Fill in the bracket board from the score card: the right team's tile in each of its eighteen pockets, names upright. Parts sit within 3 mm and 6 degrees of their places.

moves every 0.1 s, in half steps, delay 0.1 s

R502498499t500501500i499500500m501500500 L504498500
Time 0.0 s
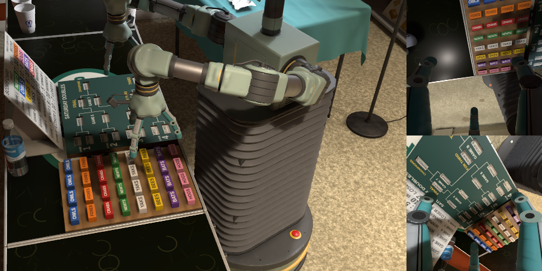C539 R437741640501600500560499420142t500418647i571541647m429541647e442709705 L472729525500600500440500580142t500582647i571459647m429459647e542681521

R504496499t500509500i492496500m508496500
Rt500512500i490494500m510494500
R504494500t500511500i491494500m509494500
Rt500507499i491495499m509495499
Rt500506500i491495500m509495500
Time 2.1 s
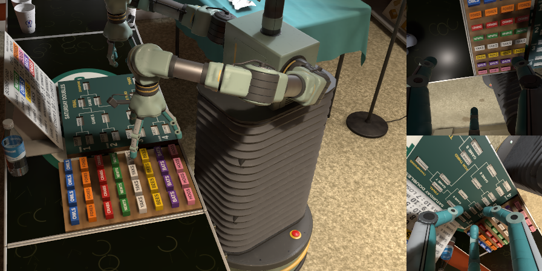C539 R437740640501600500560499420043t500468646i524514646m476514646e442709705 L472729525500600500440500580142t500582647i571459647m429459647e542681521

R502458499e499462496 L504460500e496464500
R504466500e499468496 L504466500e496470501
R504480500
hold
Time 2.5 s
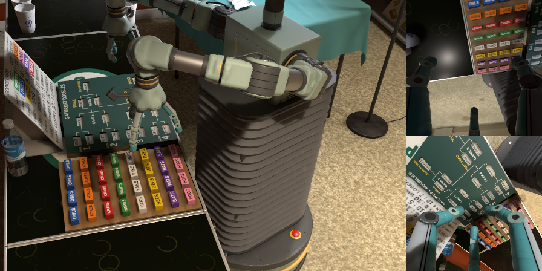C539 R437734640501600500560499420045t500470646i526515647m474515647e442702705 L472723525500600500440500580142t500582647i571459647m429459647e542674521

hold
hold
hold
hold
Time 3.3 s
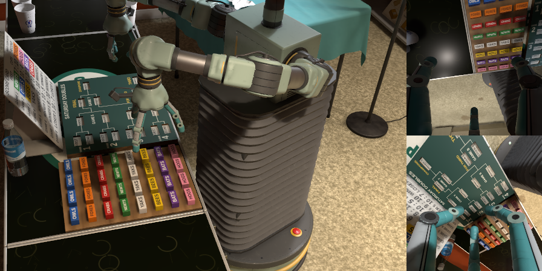C539 R438734641501600501562500421045t500470646i526515647m474515647e442702706 L475724526501600501438500579142t500582647i571459647m429459647e544674523

B474481519
B485489511
hold
hold
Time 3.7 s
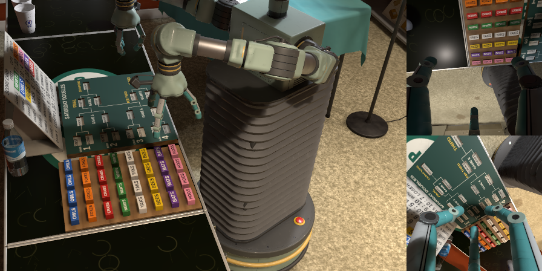C539 R442733649501600499565499424045t500470646i526515647m474515647e442702712 L485721536500600499435501576142t500582647i571459647m429459647e554674535

hold
hold
hold
hold
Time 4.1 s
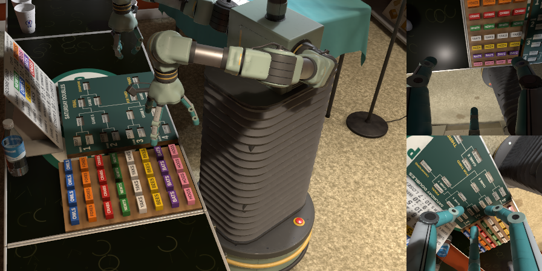C539 R441734646501600500565500424045t500470646i526515647m474515647e442702711 L484723533500600500435500576142t500582647i571459647m429459647e554674534

hold
hold
hold
hold
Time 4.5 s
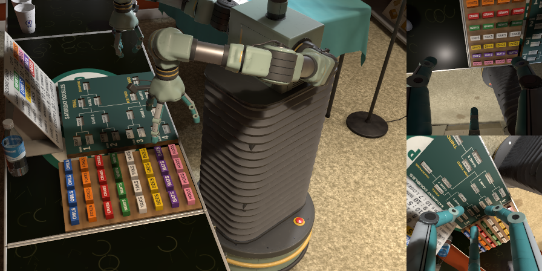C539 R441734646501600500565499424045t500470646i526515647m474515647e442702711 L484723533500600500435500576142t500582647i571459647m429459647e554674534

hold
R514510491500490500500 L522496491
R525524475500482500500 L542498475
R541546456500474500500 L570500454
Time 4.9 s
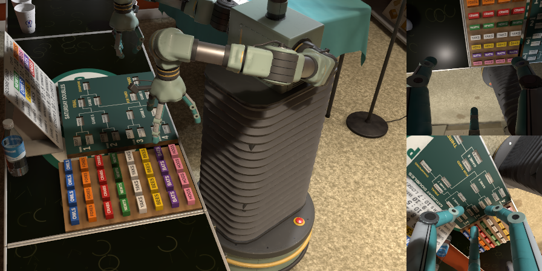C539 R442735646501600500568499426045t500470646i526515647m474515647e442702711 L485723533500600500435500576142t500582647i571459647m429459647e555674534

R553558443500470500500 L589500442
R564570437500466500500 L604498435
R567572434500462500500 L610496434
R567576434498460501500 L612498434
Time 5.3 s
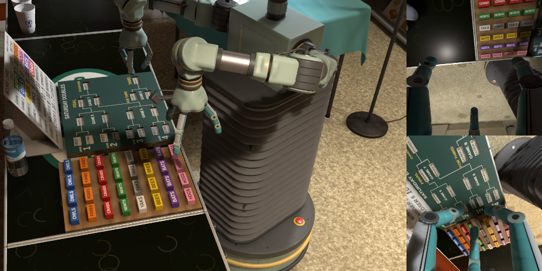C539 R453748634501600501582500443045t500470646i526515647m474515647e438710699 L504723521500600500435500576142t500582647i571459647m429459647e574674525

R564576433498460501500 L610498434
R564576433498460501500 L609498433
R566574432500458500500 L605496434
R567576434500458500500 L595498440
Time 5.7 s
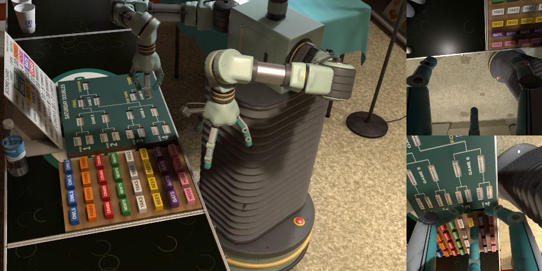C539 R463761623500600500593500463045t500470646i526515647m474515647e437717688 L521723510500600500435500576142t500582647i571459647m429459647e588675521

R565576435498456501500 L580498452
R563576435498458501500 L561498464
R563576435498458501500 L542496475
R563574435500460500500 L524496489
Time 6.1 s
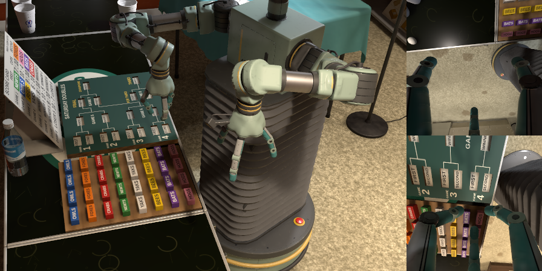C539 R475775611500600501599500490045t500470646i526515647m474515647e438726671 L535723501500600500435500576142t500582647i571459647m429459647e601677520

R560572439500462500500
R552566446498466501500
R544560458497466499500
R530548473497470499500
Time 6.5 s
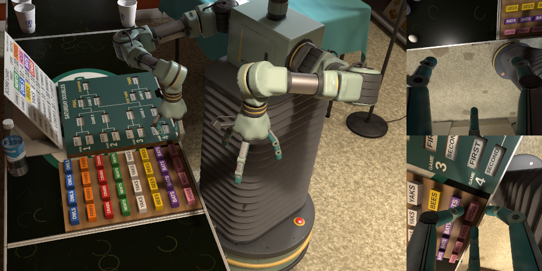C539 R486789599500600501599500513045t500470646i526515647m474515647e443734656 L537723499500600500435500576142t500582647i571459647m429459647e604677520

R518534485498474501500
R507518495498484501500
hold
hold
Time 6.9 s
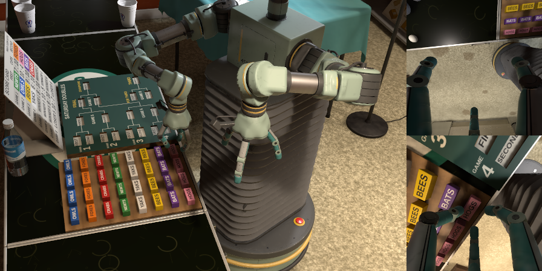C539 R489795596500600500596500528045t500470646i526515647m474515647e446737651 L537723500500600500435500576142t500582647i571459647m429459647e603677520

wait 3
R499498503 L501496504
R497498503 L500494506
hold
hold
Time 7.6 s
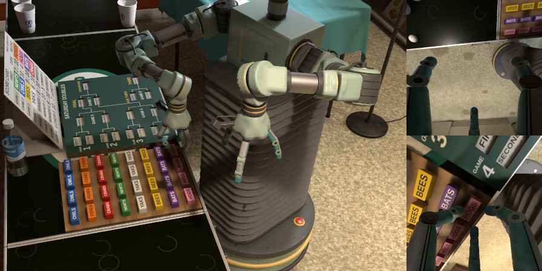C539 R488795596500600500596500528045t500470646i526515647m474515647e445738652 L537723500500600500435500576142t500582647i571459647m429459647e604677520

hold
hold
R499514503
R496528501t500503500i496498500m504497500
R496532501t500504500i495497500m505497500
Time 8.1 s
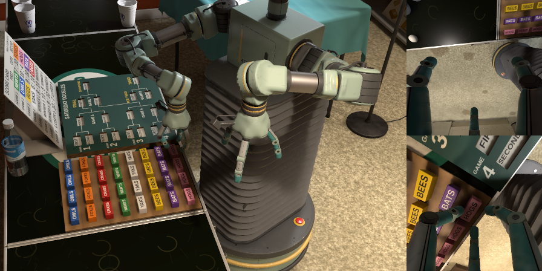C539 R488795596500600500596500528045t500470646i526515647m474515647e446738652 L537723500500600500435500576142t500582647i571459647m429459647e603677520

R498524501t500504501i495497500m505497500
Rt500504501i495497500m505497500
R501504502t500505500
Rt500503498i497498498m503498498
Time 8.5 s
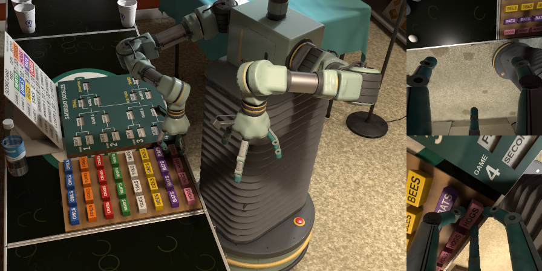C539 R488801596500600500596500528033t500474647i521512647m480512647e446741653 L537723500500600500435500576142t500582647i571459647m429459647e603677520

Rt500506497i493496496m507496496
hold
R499494503t500507498i495496498m505496498
R499474503i499496500m501496500
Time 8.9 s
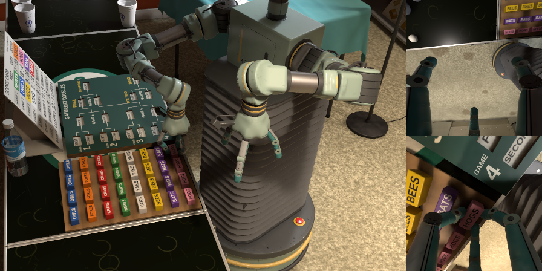C539 R488801596500600500596500528027t500475646i516511645m484511645e446741653 L537723500500600500435500576142t500582647i571459647m429459647e603677520

R493452505
R465440515499500498500i500495499m500495499
R430444529500500496500
R398462541498500494500
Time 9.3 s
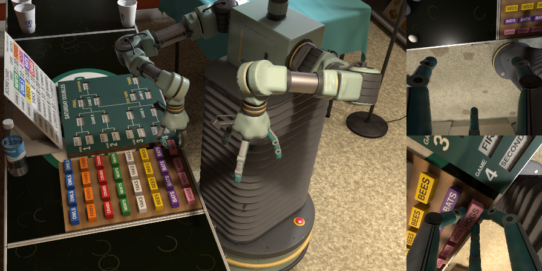C539 R486794597500600500596500528026t500475647i515511645m485511645e445737654 L537723500500600500435500576142t500582647i571459647m429459647e603677520

R381482548498500494500
R376494550498500494500t500507497i501495499m499495499
R374498550499500492500
R375498548497500493500i497497499m503497499
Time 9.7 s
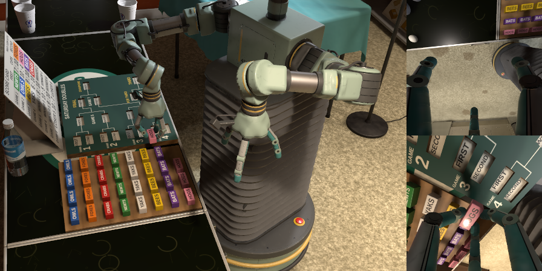C539 R466790604504600499596497528025t500475647i515511645m485510645e439731671 L537722500500600500435500576142t500582647i571459647m429459647e603677520

R377498547497500493500
R390506544498500494500
R407516538498500494500
R441526525499500496500
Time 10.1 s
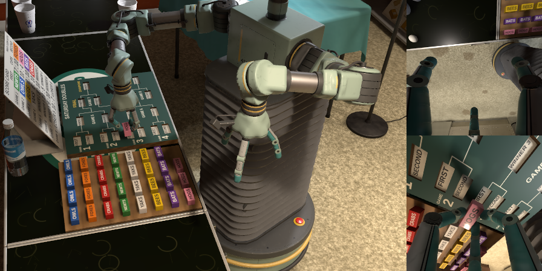C539 R443790612509600497596492528025t500475646i515511645m486511645e438729685 L537723500500600500435500576142t500582647i571459647m429459647e604677520

R471530513499500496500
R493522505
hold
hold
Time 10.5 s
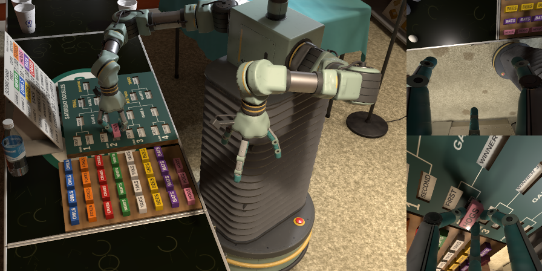C539 R436796616512599497595489528025t500475646i514511645m486511645e438731688 L537723500500600500435500576142t500582647i571459647m429459647e604677520

hold
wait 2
R502498499
hold
hold
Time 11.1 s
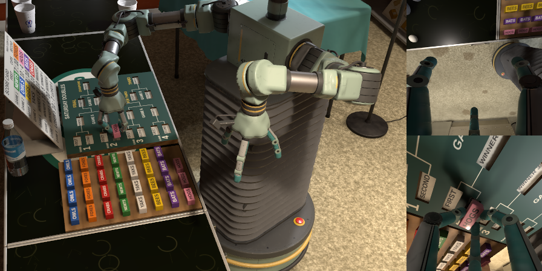C539 R436796615512599496595489528025t500475646i514511645m486511645e438731688 L537723500500600500435500576142t500582647i571459647m429459647e603677520

hold
R498502501499500498500
R498506501500500496500
R498508501
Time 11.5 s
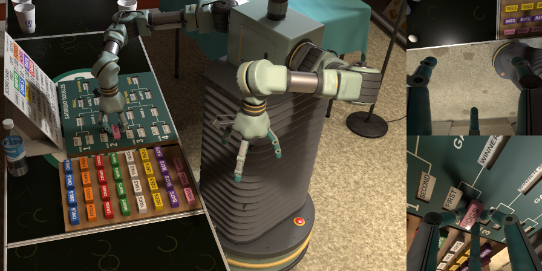C539 R435797615513599496595488528025t500475646i514511645m486511645e438732687 L537723500500600500435500576142t500582647i571459647m429459647e603677520

R500506500
R497502503
R496500506501500502500
R498502505501500508500
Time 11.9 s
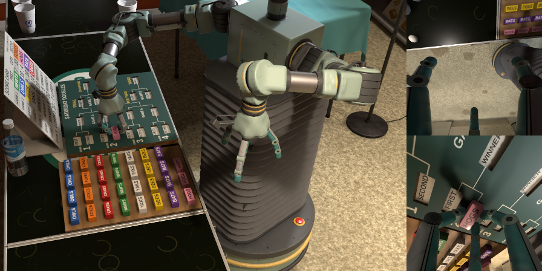C539 R435798615514599497595487528025t500475646i514511645m486511645e438732687 L537723500500600500435500576142t500582647i571459647m429459647e603677520

R503504501501500515500t500505499i499497499m501497499
R508508499503500520500t500502500i500499500m500499500
R510508498504500522500t500499500i501500500m499500500
R508506499504500516500t500498499i502501500m498501500
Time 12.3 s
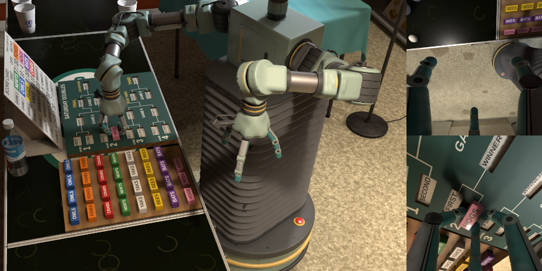C539 R435799615505600498596496528026t500474647i514512645m486511645e438732687 L537723500500600500435500576142t500582647i571459647m429459647e604677520

Rt500497499i503502500m497502500
Rt500496500i504502500m496502500
Rt500496500i508503501m492503501
Rt500499500i508502501m492502501
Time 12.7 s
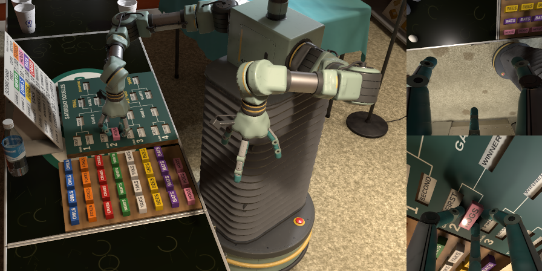C539 R435800615500600500596500528034t500470646i518513645m482513645e438732686 L537723500500600500435500576142t500582647i571459647m429459647e603677520

R501494502i507501501m493502501
R503476501i504501501
R506456493
R527452464
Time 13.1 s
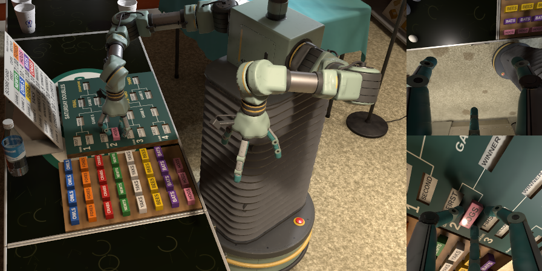C539 R436798615500600500596500528044t500470646i526515646m475515646e438732686 L537723500500600500435500576142t500582647i571459647m429459647e603677520

R552462433
R571478406501500502500
R576490396
R580496395
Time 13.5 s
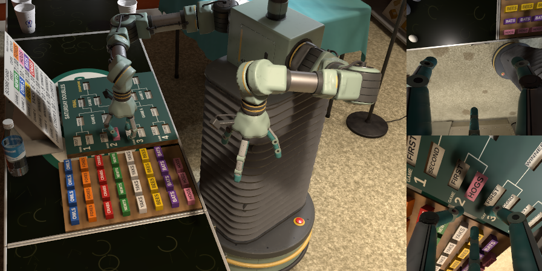C539 R445792603499600500596501528044t500470646i526515647m474516646e438729676 L537722500500600500435500576142t500582647i571459647m429459647e603677520

R580498395
R578496395e538518387
R578498395e546516386
R580498395
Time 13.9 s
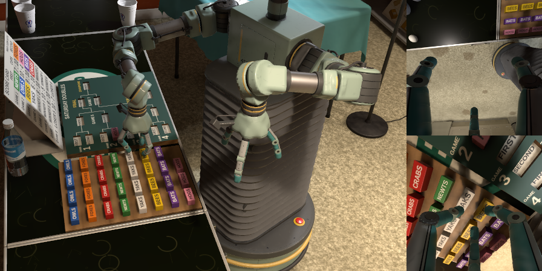C539 R461792580499600500596501528044t500470646i526515647m474516646e445731649 L537723500500600500435500576142t500582647i571459647m429459647e604677520

R580498395
R578498395
R578496397
R577496398497500499500
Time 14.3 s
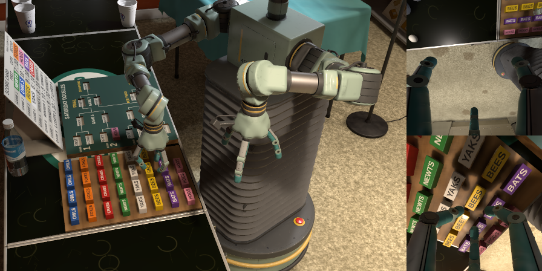C539 R475792561499600501596500528044t500470646i526515647m474516646e457731629 L537723500500600500435500576142t500582647i571459647m429459647e604677520

R575496400
R568500410
R558502422
R540510448
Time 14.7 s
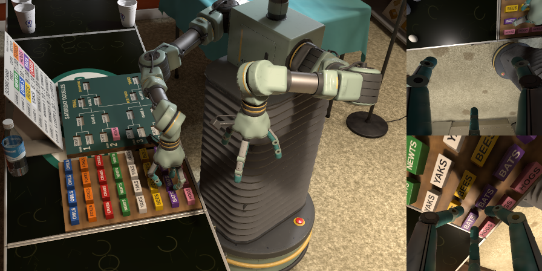C539 R487792545500600500596500528044t500470646i526515647m474516646e470730616 L537723500500600500435500576142t500582647i571459647m429459647e604676520

R523514472
R509512490
R504504499
hold
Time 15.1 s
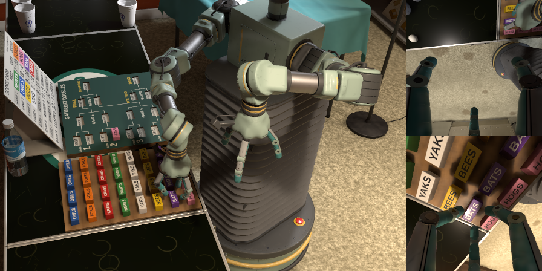C539 R491795539500600500596500528044t500470646i526515647m474516646e479731609 L537723500500600500435500576142t500582647i571459647m429459647e603676520

R501498504500500500500
hold
hold
R501512504
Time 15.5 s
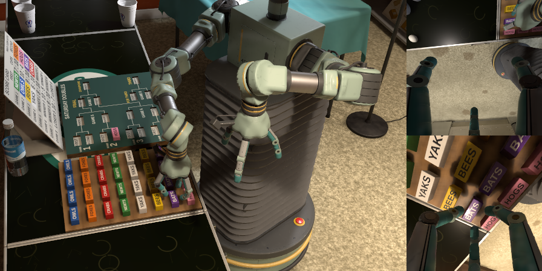C539 R491795539500600500596500528044t500470646i526515647m474516646e479731609 L537723500500600500435500576142t500582647i571459647m429459647e603676520

R503528503t500504500i496498500m503498500
R503532503500502500500i496497500
R501524502t500504500i496497500m503497500
R499510503t500504500i496497500m503498500
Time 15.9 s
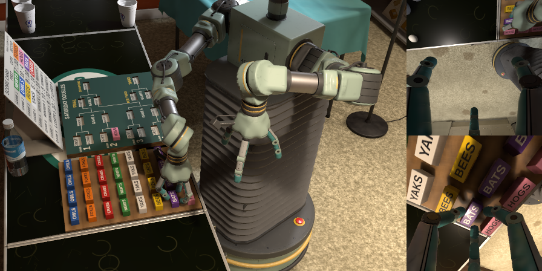C539 R491800539500600500596500527038t500473646i523513647m476514646e480734609 L537723500500600500435500576142t500582647i571459647m429459647e603676520

Rt500504500i496498500m503498500
Rt500499500i499500500m504498500
Rt500502499i497498498m502498499
Rt500506498i494495497m505496498
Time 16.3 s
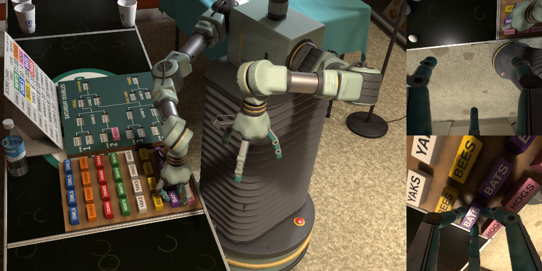C539 R491801539500600500596500527033t500474647i520512647m480513647e480735609 L537723500500600500435500576142t500582647i571459647m429459647e603676520

Rt500507498i493495497m506496497
Rt500507498
Ri497496499
R500496506i499496499m501496499
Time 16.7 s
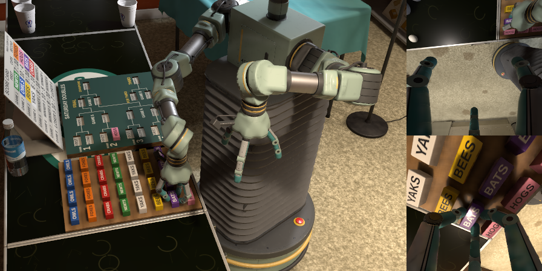C539 R491801539500600500596500527026t500475647i515511645m484512645e480735609 L537723500500600500435500576142t500582647i571459647m429459647e603676520

Rm500496500
hold
hold
R500476504t500507497i500495499m500495499
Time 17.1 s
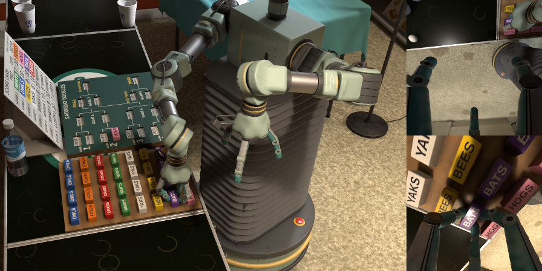C539 R491801539500600500596500527026t500475647i515511645m484511645e480735609 L537723500500600500435500576142t500582647i571459647m429459647e603676520

R497454510
R486438535
R474442568499500498500t500507498i497496498m502497499e426480552
R461460600499500496500e403498582
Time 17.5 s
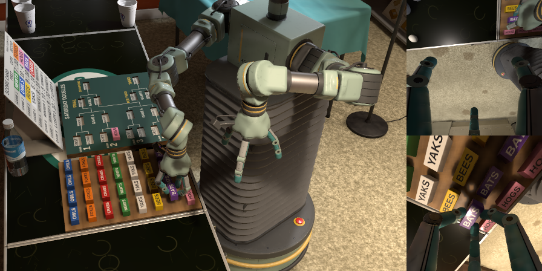C539 R490793543500600500596500527026t500475646i515511645m484511645e476731611 L537723500500600500435500576142t500582647i571459647m429459647e603676520

R454480616498500494500e402514597
R451494624500498494500
R452498626500498494500
R454498625500500494500
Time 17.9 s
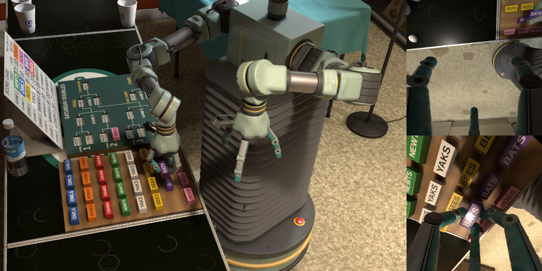C539 R481790563502600498596498528026t500475647i515511645m484511645e458732628 L537723500500600500435500576142t500582647i571459647m429459647e603676520

R454498625500500494500
R451498624500500494500
R449498624
R451498624500500494500
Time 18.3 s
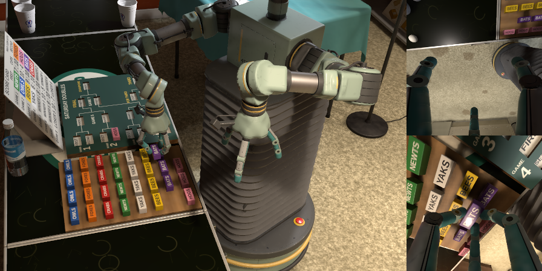C539 R471790588506600497596495527026t500475647i515511645m484511645e443734656 L537723500500600500435500576142t500582647i571459647m429459647e604677520

R453498623
R452498621500500494500
R453500619
R457508606500500496500
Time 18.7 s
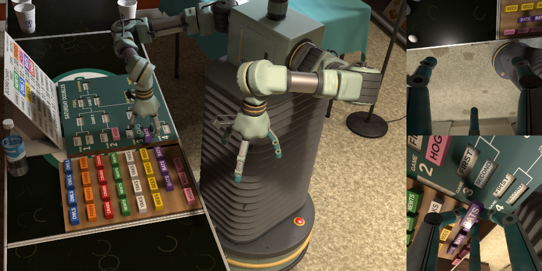C539 R463790607509600497596492528026t500475647i515511645m484511645e439733674 L537723500500600500435500576142t500582647i571459647m429459647e604677520

R465518588500498496500
R479528557500498496500
R490530530500500496500
R497522510
